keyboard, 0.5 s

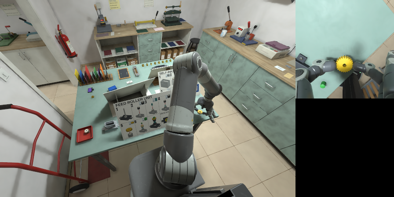R 446 823 541, 3 100 -1, 80 -3 -60, 37, tips 0 -31 158, 30 111 168, 0 28 160, -30 116 165. Base. Head -20 50. Camera 865, 0 77 64, 100 0 0

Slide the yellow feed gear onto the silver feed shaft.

> a56 r84 w19 q8 x15
